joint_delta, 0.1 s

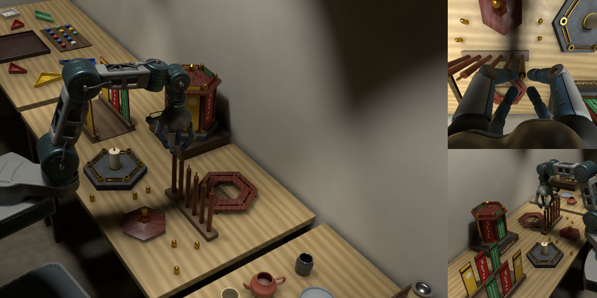R joints 47 -28 13 92 1 75 -57, 531 -248 233, 0 0 -100, 80 60 0, 31, tips 0 -25 158, 25 0 158, 0 25 157, -25 0 157. Torso joints 575. Base. Camera -358 -1305 1269, 58 55 -60, 72 -69 8

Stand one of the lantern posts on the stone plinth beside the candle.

R523469508497500495508501t500500500i500500500m500500500r500500500 B500500500
